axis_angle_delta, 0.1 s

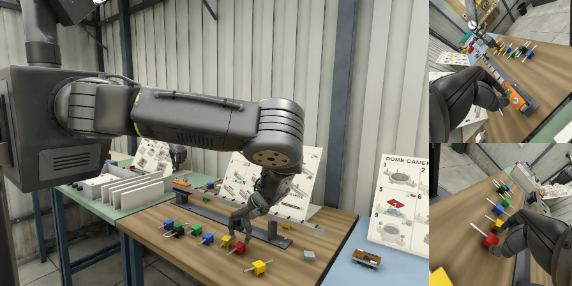R 433 -267 46, 0 0 -100, 0 100 0, 20, tips 13 17 105, 13 62 105, 6 36 62, -8 34 55, -18 33 50. L 557 163 167, 0 0 -100, 17 99 0, 4, tips 13 -26 104, 14 -48 106, 6 -36 58, -8 -34 51, -18 -34 46. Base. Camera -132 -663 454, 74 65 -17, 66 -75 -1

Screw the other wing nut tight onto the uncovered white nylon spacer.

right position: 0.0 0.0 0.0; gripper: 2.0; thumb: 0.0 0.0 0.0; index: 0.0 0.0 0.0; middle: 0.0 0.0 0.0; ring: 0.0 0.0 -0.1; little: 0.0 0.0 0.0
left position: 0.0 0.0 -0.3; gripper: 0.0; thumb: 0.1 -0.7 -0.2; index: 0.1 0.6 -0.2; middle: 0.0 0.0 0.0; ring: 0.0 0.0 0.0; little: 0.0 0.0 0.0
base: 0.0 0.0 0.0
